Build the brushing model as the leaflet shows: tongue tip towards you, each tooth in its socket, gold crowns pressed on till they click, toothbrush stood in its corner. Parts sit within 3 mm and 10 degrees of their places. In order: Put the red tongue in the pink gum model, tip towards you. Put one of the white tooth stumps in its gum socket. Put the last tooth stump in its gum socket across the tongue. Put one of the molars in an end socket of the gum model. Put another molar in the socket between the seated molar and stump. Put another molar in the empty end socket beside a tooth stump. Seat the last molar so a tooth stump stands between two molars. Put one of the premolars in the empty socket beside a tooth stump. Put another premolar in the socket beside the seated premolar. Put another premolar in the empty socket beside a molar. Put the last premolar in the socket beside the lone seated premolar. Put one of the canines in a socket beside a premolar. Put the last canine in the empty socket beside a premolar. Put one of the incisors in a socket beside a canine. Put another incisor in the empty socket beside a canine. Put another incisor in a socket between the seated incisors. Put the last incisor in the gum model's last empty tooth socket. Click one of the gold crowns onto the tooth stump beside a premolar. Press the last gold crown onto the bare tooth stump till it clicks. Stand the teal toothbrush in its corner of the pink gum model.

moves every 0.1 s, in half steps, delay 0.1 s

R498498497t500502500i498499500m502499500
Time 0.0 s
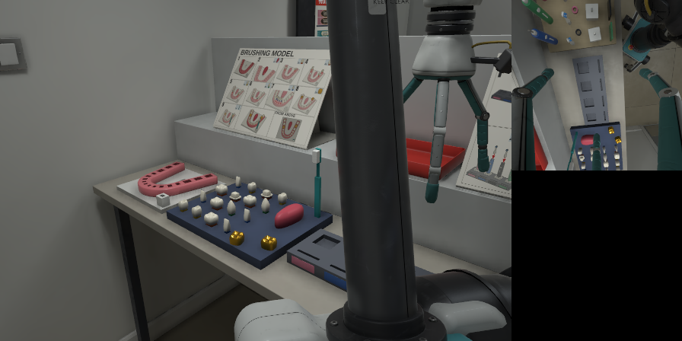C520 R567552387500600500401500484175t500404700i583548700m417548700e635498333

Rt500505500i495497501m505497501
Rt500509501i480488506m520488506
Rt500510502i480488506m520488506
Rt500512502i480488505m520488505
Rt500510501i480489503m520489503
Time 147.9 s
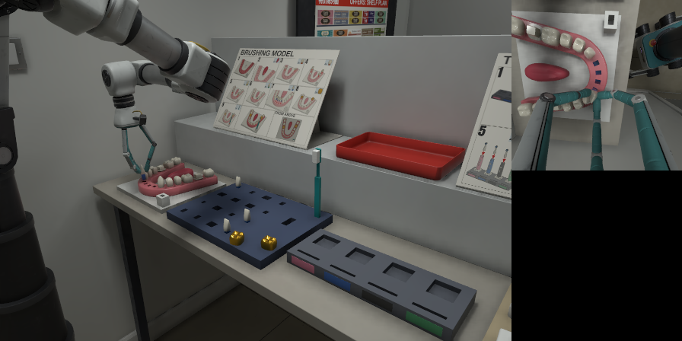C520 R405599525507600502406507466008t500482701i506503698m495503698e469522466

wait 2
R496502498
R496506498
R496510498
R496510498
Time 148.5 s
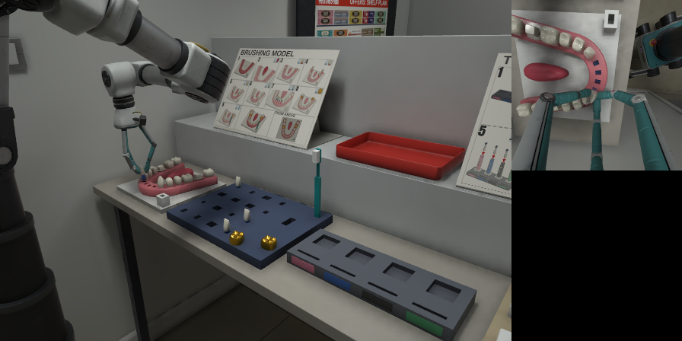C520 R405600525507600502406507466008t500482701i506503698m495503698e469523466

R497512500
R499512498
R499512498
R499512498
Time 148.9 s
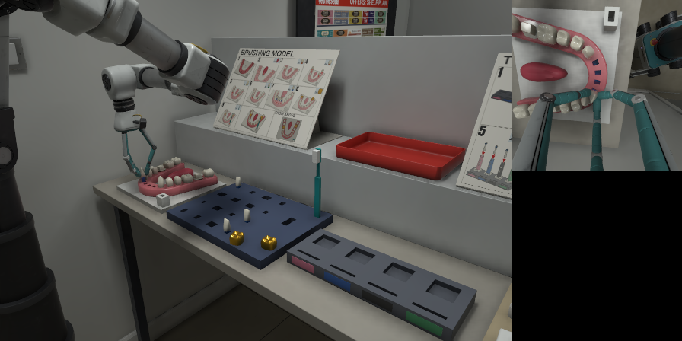C520 R405602525507600502406507466008t500482701i506503698m495503698e468524466

R497512500
R496512498
R496512498
R496510498
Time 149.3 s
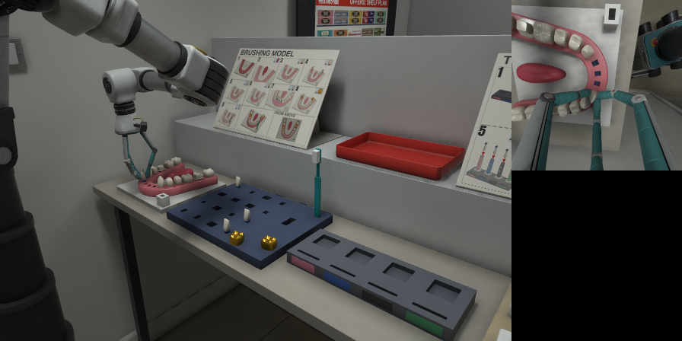C520 R405604525507600502406507466008t500482701i506503698m495503698e468524466

R497506500
hold
hold
hold
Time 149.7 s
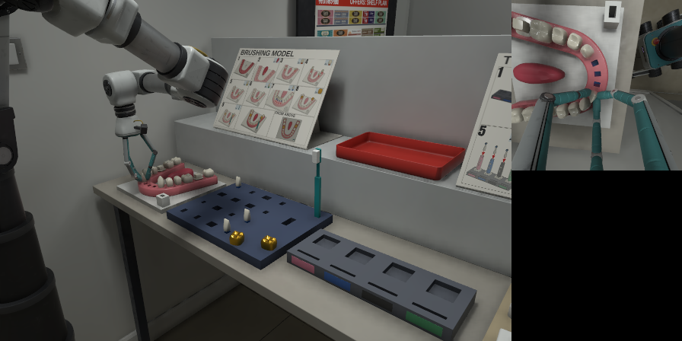C520 R405606525507600503406507466008t500482701i506503698m495503698e468525465

Rt500497499i503501499m497501499
Rt500498499
Rt500498499i503502499
Rt500496500i503502500m497502500
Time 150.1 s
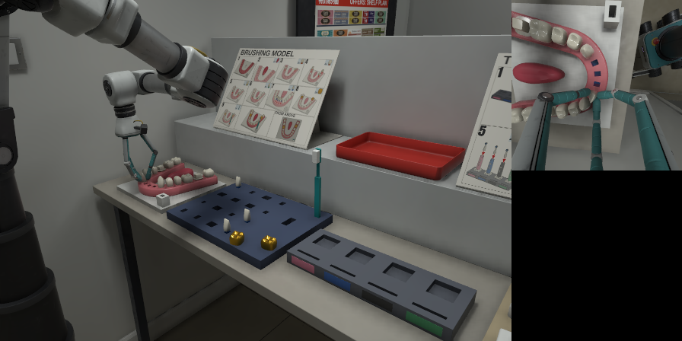C520 R405606525507600502406507466012t500480700i507503697m493503697e467525465

Rt500495500i504503500m496503500
Rt500495500i505503501m495503501
Rt500498500i505503502m494504502
Ri503502502m497502502
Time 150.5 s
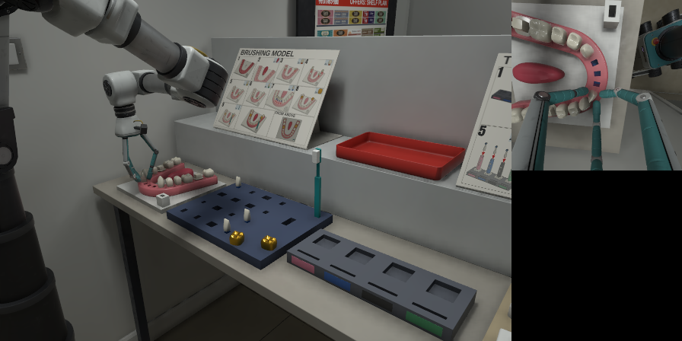C520 R405606525507600502406507466022t500475700i512506697m489506697e468525465

Rt500501499
Rm499501501
Ri500501501
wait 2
R499484498
R499466498
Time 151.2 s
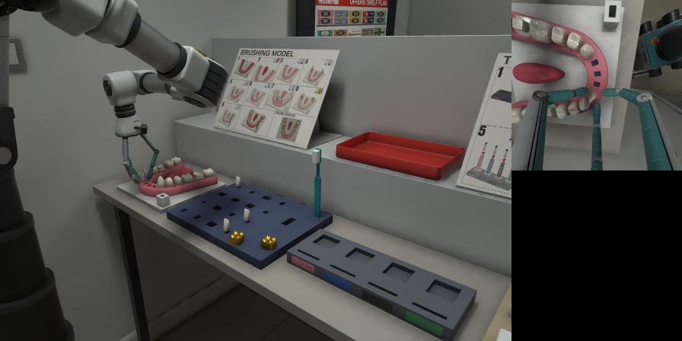C520 R405606525507600502406507466028t500475699i515509700m485509699e468525465

R506440498500496500500
R520426498498492501500
R562434494498486501500
R606452490497482502500
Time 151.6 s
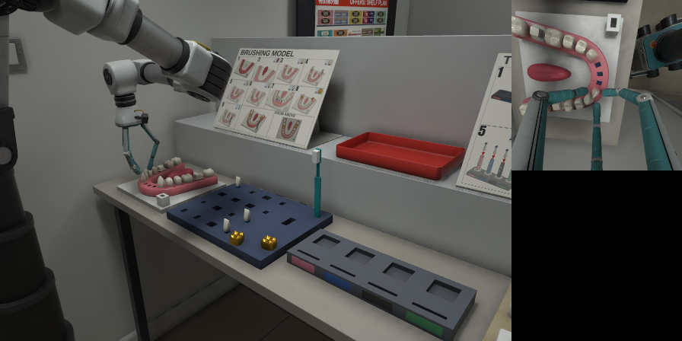C520 R407597525506600503407507464028t500475699i515509700m485509699e470522466

R643472485497478502500
R660486482497476502500
R667494482498476504500
R670496483498476504500
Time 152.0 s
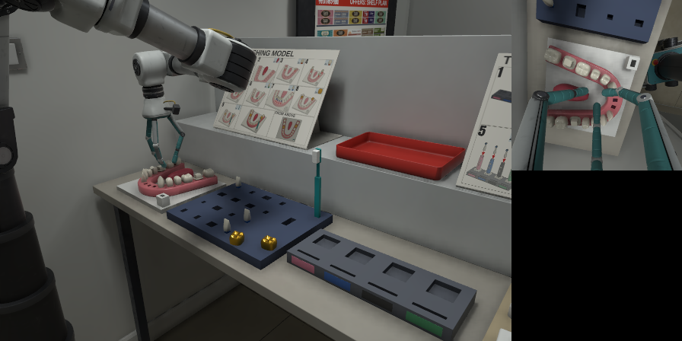C520 R431593523505600502412505452028t500475699i515509700m485509699e484516456

R671496484497476502500
R670498485498474501500
R665498486498474501500
R657506485500476503500
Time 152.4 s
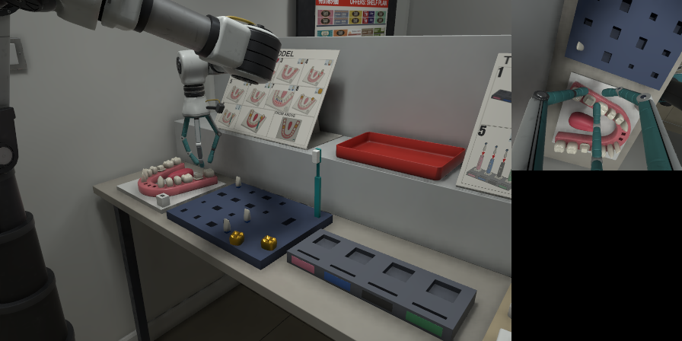C520 R459592520502600501420502440028t500475699i515509700m485509699e496509442

R627530487500476503500
R591556489500476503500
R550572494
R522572496500490500500
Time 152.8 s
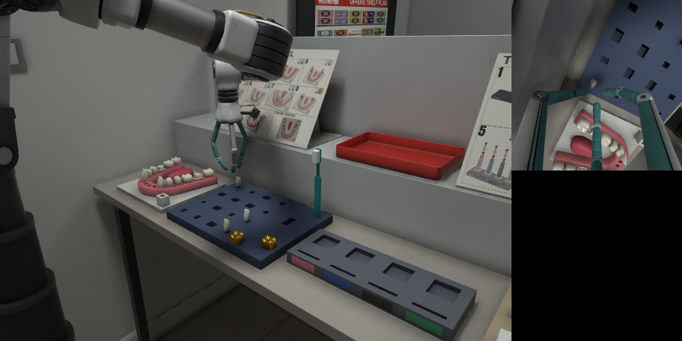C520 R480598519500600500429500430028t500475699i515509700m485509699e501507434

R504558499
R499542498
R497522500
hold
